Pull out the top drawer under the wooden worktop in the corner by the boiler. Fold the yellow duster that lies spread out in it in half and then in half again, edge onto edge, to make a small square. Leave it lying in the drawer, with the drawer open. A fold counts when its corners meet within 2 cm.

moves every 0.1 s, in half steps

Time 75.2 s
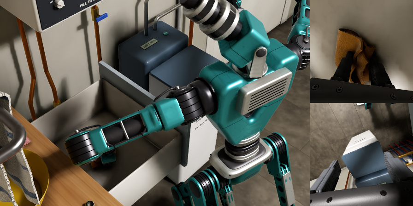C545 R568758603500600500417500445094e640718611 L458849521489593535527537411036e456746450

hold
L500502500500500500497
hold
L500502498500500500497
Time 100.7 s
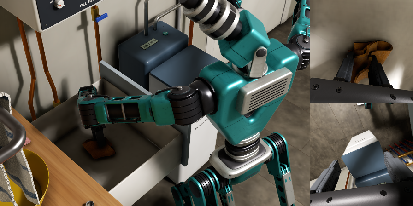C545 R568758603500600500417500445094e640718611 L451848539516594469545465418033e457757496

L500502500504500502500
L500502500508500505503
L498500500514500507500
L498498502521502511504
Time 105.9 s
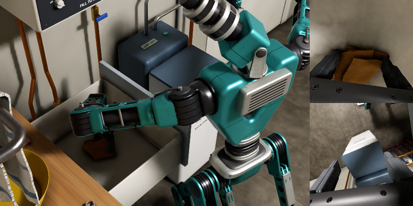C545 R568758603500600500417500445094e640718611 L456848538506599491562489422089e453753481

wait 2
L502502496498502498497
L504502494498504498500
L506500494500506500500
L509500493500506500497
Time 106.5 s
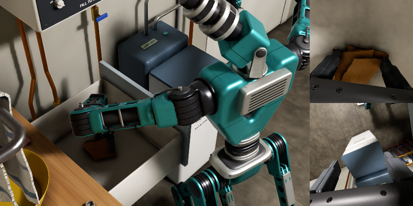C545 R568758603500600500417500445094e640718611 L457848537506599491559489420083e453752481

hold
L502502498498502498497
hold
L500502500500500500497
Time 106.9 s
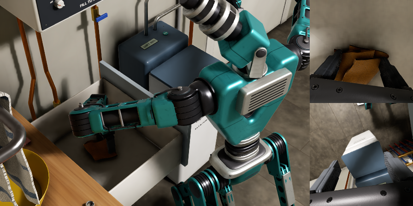C545 R568758603500600500417500445094e640718611 L457848537506599491558489419077e453752481

hold
L500500498500500500497
hold
hold
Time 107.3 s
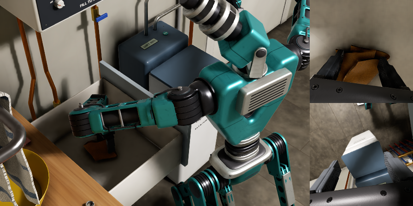C545 R568758603500600500417500445094e640718611 L457848536506599491558489419074e453752480

L500490500
L500478500502500500503
L502466502504502502500
L504458502504502502497
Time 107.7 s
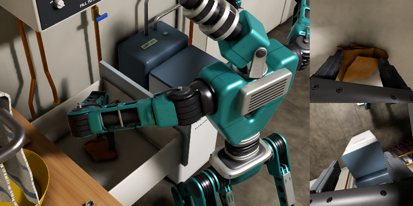C545 R568758603500600500417500445094e640718611 L457844537505600492558491419077e452750478

L512456505500506500497
L520456507498510500497
L520464507498510500497
L514474507500508500497
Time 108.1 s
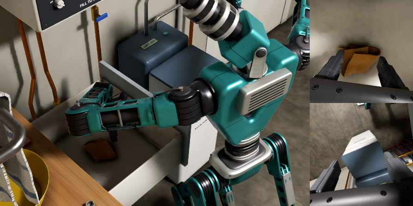C545 R568758603500600500417500445094e640718611 L461834538504600492552491415068e451747477

L508488503500504498497e498488504
Le500494504
hold
L500502500500500500497
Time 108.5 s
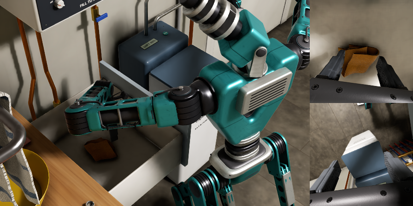C545 R568758603500600500417500445094e640718611 L462833538505600492551490415066e451746477

hold
L500500500500500500497
hold
L500500500500500500497
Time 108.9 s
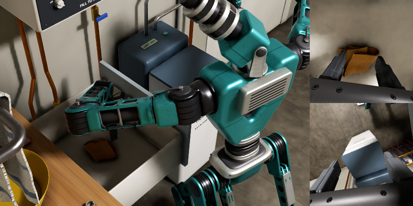C545 R568758603500600500417500445094e640718611 L462833538505600492551491415060e451746477

hold
L500500500500500500497
hold
L500500500500500500497
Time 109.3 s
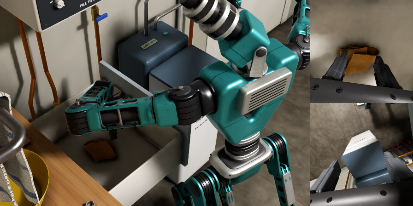C545 R568758603500600500417500445094e640718611 L462833538505600492551491415057e451746477

hold
L500500500500500500497
hold
L500500500500500500497
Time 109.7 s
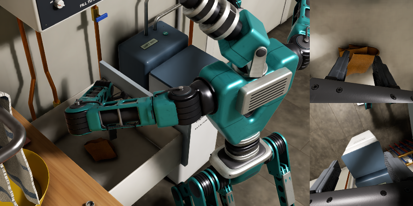C545 R568758603500600500417500445094e640718611 L462833538505600492551491415048e451746477

hold
L500502502500500500497
L502506502500500496500
L502514504501500490497
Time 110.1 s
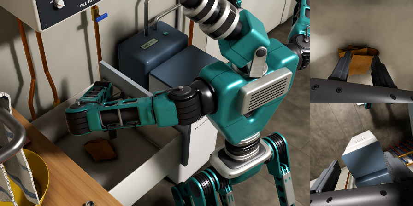C545 R568758603500600500417500445094e640718611 L462834538507599492551489415042e451746477

L502526506499500482500
L503534508500500476497
L503536508500498474500
L502534506500498478497
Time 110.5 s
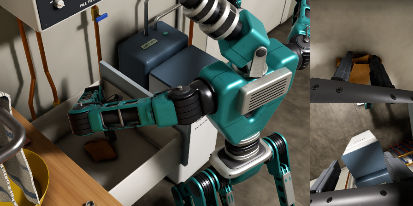C545 R568758603500600500417500445094e640718611 L462841540525597492549480415036e453751481

L502530504501500486500
L502526502501500492497
L500522502
L498522500498500498497
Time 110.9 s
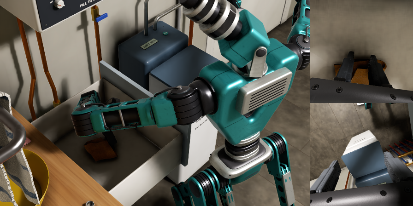C545 R568758603500600500417500445094e640718611 L463846541530595492548477415033e454755484

L500522498
L500518500
hold
hold
hold
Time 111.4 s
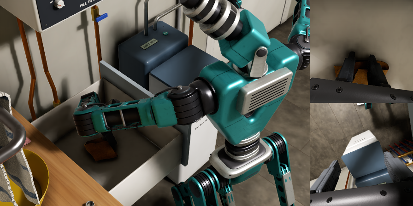C545 R568758603500600500417500445094e640718611 L463848541531595491547477415029e455756485

L500504498504500500500
L500498498508502499500
L502494498508508497500
L504492500506514496500
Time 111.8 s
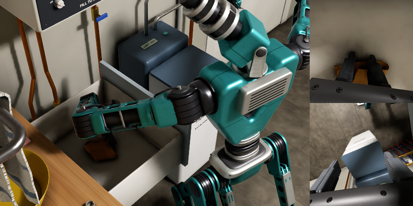C545 R568758603500600500417500445094e640718611 L463848541532595494545480413030e454756483

L504500500496512494500
L502508502486508493500
L502510502486504493500
L502510500490500495503e504502528
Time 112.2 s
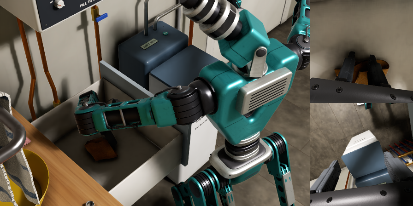C545 R568758603500600500417500445094e640718611 L463848541536592486538472412030e456758488

L500506498494500498500e501498518
L500504498498500500503e502504504
L500506500500500500497
hold
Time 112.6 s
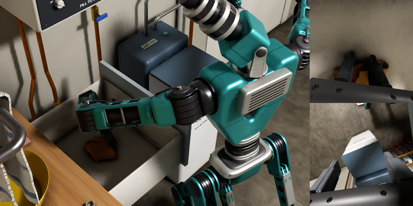C545 R568758603500600500417500445094e640718611 L463848541537592484538470412032e456758490

hold
hold
L500504498502500500500
L500506498504500502500
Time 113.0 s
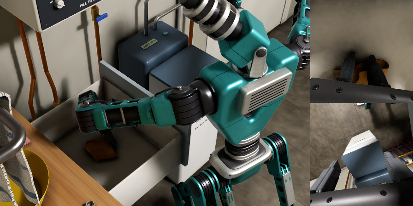C545 R568758603500600500417500445094e640718611 L463849541536592485537471412029e456758489

L500506498504500502500
L500506498506500502505
L500506496506500502500
L502506496504498502507
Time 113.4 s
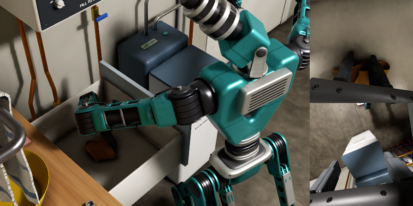C545 R568758603500600500417500445094e640718611 L463849541535593489538475411038e455757487

L502506494504498502500
L500506494506500502504
L503506492504500502500
L502506494504500502500
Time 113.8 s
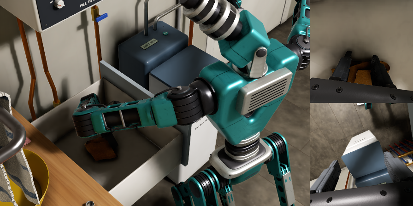C545 R568758603500600500417500445094e640718611 L464849540533594493539480410042e455756484

hold
hold
hold
L500504496494500498500
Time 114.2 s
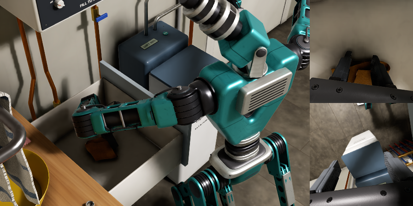C545 R568758603500600500417500445094e640718611 L464849540533594493539480410042e455756483

L500502498490500495497
L500502498482500493500
L498500500477500490500
L498502504480502493497
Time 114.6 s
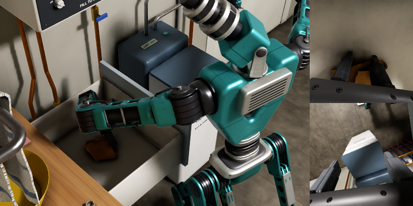C545 R568758603500600500417500445094e640718611 L464848541538591481537467413036e456758490

L496506504488504495500
L498508502504506502497
L498510502519504509500
L498510500525502510497
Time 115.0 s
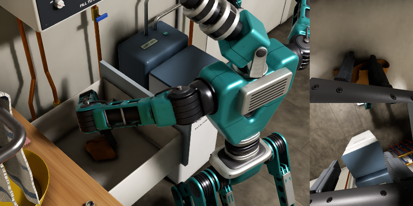C545 R568758603500600500417500445094e640718611 L463849541535593486535474410029e456758490

L498510500525502510500
L498508500520502507497
L500506500514502505500
hold
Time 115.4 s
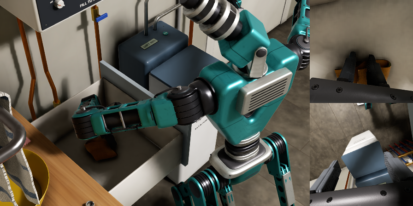C545 R568758603500600500417500445094e640718611 L463849541530595497534487407026e455756482

hold
hold
L500506500498498500500
L500506500496498498500
L500506500494500498500
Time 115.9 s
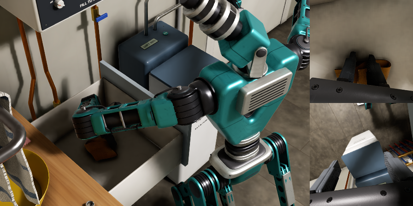C545 R568758603500600500417500445094e640718611 L463849541531595496535485408026e455757483

L500506500494500498506
L500506498498500500500
L500506496502498502511
L503508492504498502500
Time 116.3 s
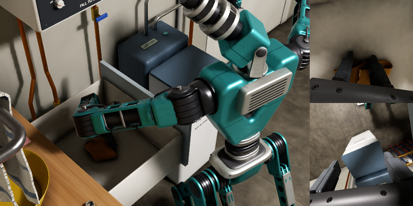C545 R568758603500600500417500445094e640718611 L463849541531595494535483408037e455757483

L503508492504498500504
L503508490504498500500e497494490
L503508492504498502500
hold
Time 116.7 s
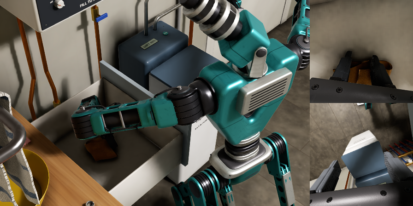C545 R568758603500600500417500445094e640718611 L463849541530595498536487408041e454755481

hold
hold
L502496496
L500486496
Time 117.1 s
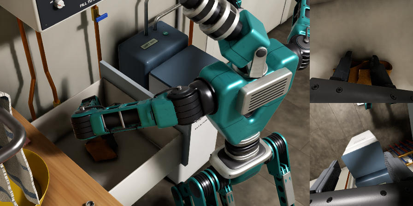C545 R568758603500600500417500445094e640718611 L464849540530595498537487408041e454755481

L498472498
L496460498500498502510
L490454495499498508500
L484454493501500512526
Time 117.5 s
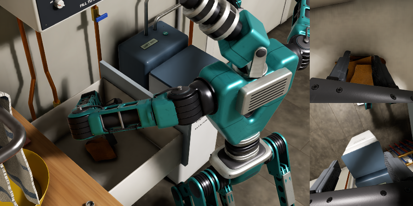C545 R568758603500600500417500445094e640718611 L463841539527596498538487408051e452751477

L477454488503500520500
L471452484502500526524
L471454482500500526500
L473458484500500524513
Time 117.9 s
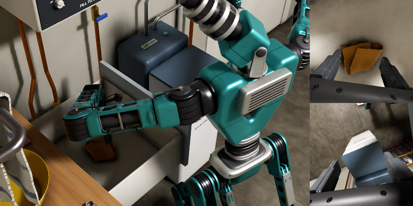C545 R568758603500600500417500445094e640718611 L458831536512599500539495408082e451744470

L479468489501500518500
L486478493501500512500
L494490496
hold
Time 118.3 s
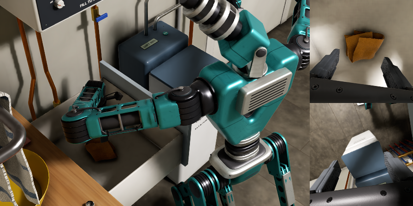C545 R568758603500600500417500445094e640718611 L453825534500600500540501408091e451742466

hold
hold
hold
L494512502498498500497
L486524505498496500496
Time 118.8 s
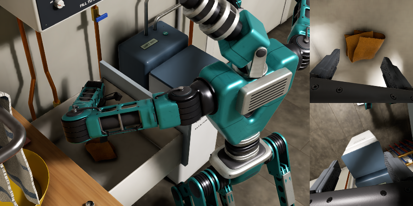C545 R568758603500600500417500445094e640718611 L453827535500600500540500409087e451742467

L477534508496496498500
L469544510496494498497e500514534
L469548510496494498500
L473544510496494500497
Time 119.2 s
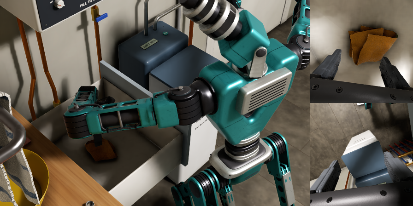C545 R568758603500600500417500445094e640718611 L446836537502600496544496410081e451745473

L483538507498496500500
L490532503500498500497
L496530502
L500530500500500500497
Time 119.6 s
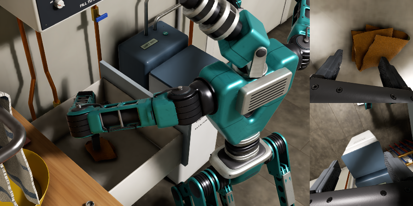C545 R568758603500600500417500445094e640718611 L444844537502600496546495411075e452750478

L500526500
L500522500500500500497
hold
L500502500500500500497
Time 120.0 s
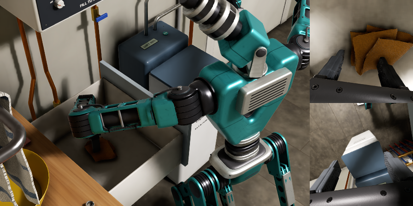C545 R568758603500600500417500445094e640718611 L444847537502600496546495411069e453752479

hold
L500502500500500500497
hold
L500500500500500500497
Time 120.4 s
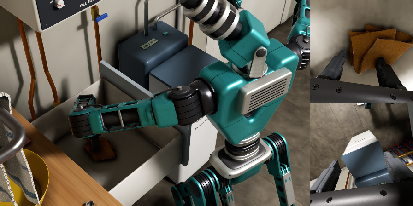C545 R568758603500600500417500445094e640718611 L444848537502600495546495411063e453752479

hold
L500500500500500500497
hold
L500500500500500502497
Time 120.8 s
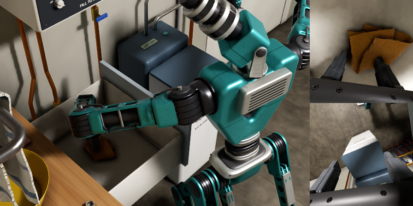C545 R568758603500600500417500445094e640718611 L444847537502600495546495411060e453752479

hold
L500500500500500500497
hold
L500502500500500500497
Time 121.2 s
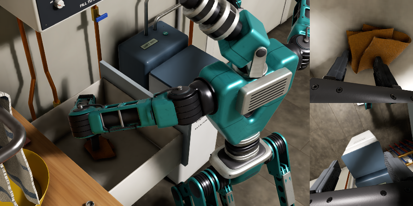C545 R568758603500600500417500445094e640718611 L444847537502600495546495411051e453752479

hold
L500500500500500500497
hold
L498500500500500500497
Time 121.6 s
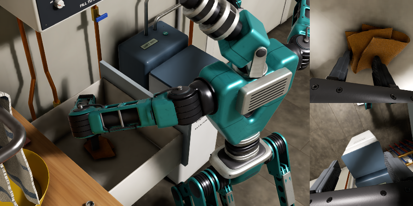C545 R568758603500600500417500445094e640718611 L444847537502600495546495411045e453752479

hold
L500502500500500500497
hold
L500502500500500500497
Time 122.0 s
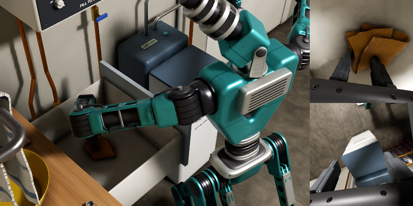C545 R568758603500600500417500445094e640718611 L444847537502600495546495411039e453752479

hold
hold
L500500500500500500497
hold
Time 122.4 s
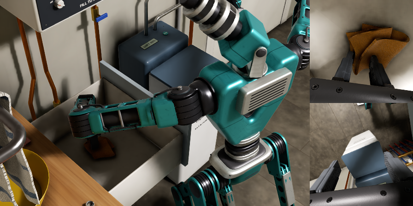C545 R568758603500600500417500445094e640718611 L444847537502600495546495411036e453752479

L500502500500500500497
hold
L502502500500500500497
hold
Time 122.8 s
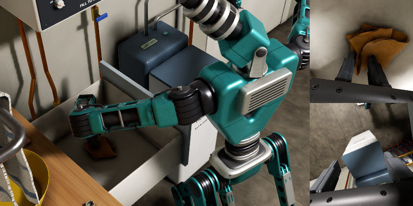C545 R568758603500600500417500445094e640718611 L444847537502600495546495411031e453752479

hold
L500502500500500500497
hold
L500502500500500500497
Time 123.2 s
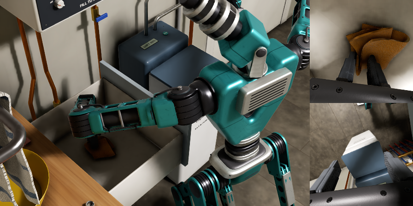C545 R568758603500600500417500445094e640718611 L444847537502600495546495411025e453752479

hold
L500502498500500498497
hold
L500502500500500500500
hold
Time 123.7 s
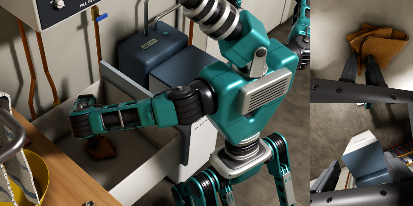C545 R568758603500600500417500445094e640718611 L444847537502600495546495411023e453752479

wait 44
L500502500500500500497
L500502500500500500496
L500502500500500500508
L500502498500500500497
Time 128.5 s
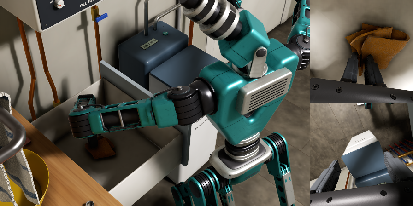C545 R568758603500600500417500445094e640718611 L444847537502600495545495411019e453752479

hold
hold
L500502500500500500497
hold
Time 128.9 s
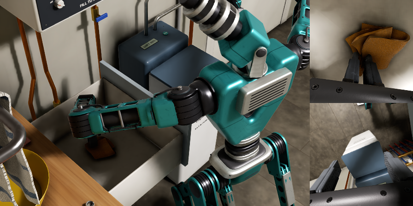C545 R568758603500600500417500445094e640718611 L444847537502600495545495411015e453752479

hold
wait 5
L502494498502500500500
L504482496
L504472494504498502497
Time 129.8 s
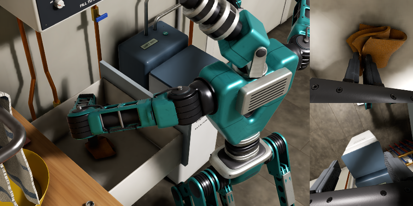C545 R568758603500600500417500445094e640718611 L445845537502600496545496411014e452751477

L505464490506498502496
L505462486506500502508
L507462482502500502497e496476468
L511464479500500500500e496472474
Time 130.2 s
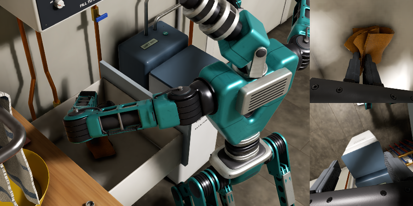C545 R568758603500600500417500445094e640718611 L446836533499600500546500411011e452746470

L511466479e498476472
L509472483
L507480486
hold
